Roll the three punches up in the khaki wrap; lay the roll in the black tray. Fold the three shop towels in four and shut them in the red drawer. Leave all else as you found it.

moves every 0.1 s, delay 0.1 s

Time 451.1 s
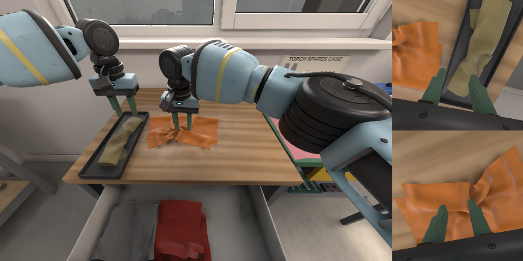C542 R491581338500600500401500512033e552530292 L445568341499600500400499492038e398521280 E500542

R524501485499511500500 L516509486500493499500
R526501484500512500500 L518510485499492500500
R525501485500511500500 L520511485499492500497
R521501488499509500500 L519512487500493500500
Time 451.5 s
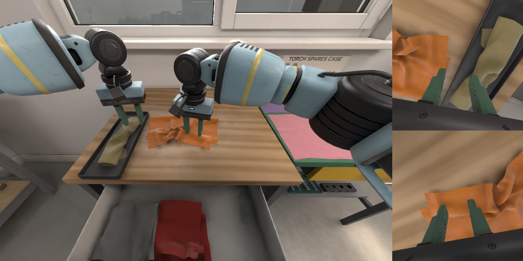C542 R501581332500600501404500529033e568529292 L452572335500600500402500480035e398523280 E500542

R515501492499507500500e518497498 L518512490500494500500e504501502
R508503496499505500500 L516514493500494500500e507500504
R504505498500503500500 L516515494500495500500
R502508499500502500500 L515517495500496500500
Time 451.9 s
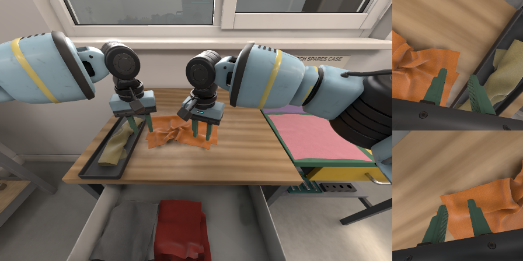C542 R506582329500600500407500536033e573529292 L460578331500600500404500472035e400524282 E500542

R501510500 L515517496500496500500
R501509500500501500500 L513515497500497500500
R501507500500501500500 L509511498500497499500
L504506499
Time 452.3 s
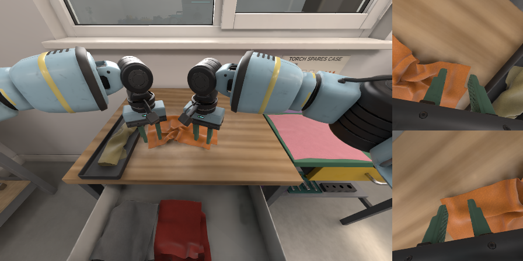C542 R506586329500600500407500538033e574531292 L465585330500600500406500466035e403526284 E500542

hold
R500500500
hold
R500501500 L500501500
R501505499 L500505501
R503509498500499500500 L500509501
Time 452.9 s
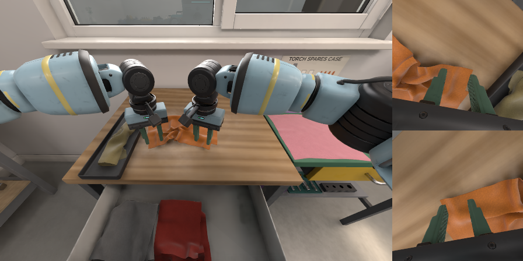C542 R506587329500600500407500538033e574532292 L466585330500600500406500466035e403527284 E500542

R503510498 L500511501
R503509499500499500500 L500510500
R502506500 L500506500
hold
